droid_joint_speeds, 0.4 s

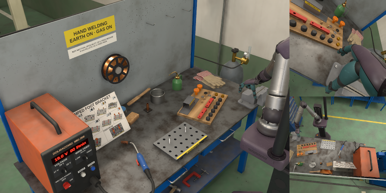R joints 63 26 6 114 -120 -33 72, 379 -303 148, 0 0 -100, 100 2 0, 96, tips 15 -12 123, 23 105 125, 6 106 125, -10 40 66, -21 39 60. Torso joints 745. Base. Camera -437 1335 1332, 63 -54 -57, -67 -74 -5

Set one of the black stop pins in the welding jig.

[0.07, -0.22, 0.28, 0.43, 0.66, 0.09, -0.58, 0.38, 0.000, 0.043, 0.002, 0.001, -0.046, 0.002, 0.000, -0.043, 0.000, 0.000, 0.000, 0.000, 0.000, 0.000, 0.000, 0.000, 0.000, 0.000, 0.000]
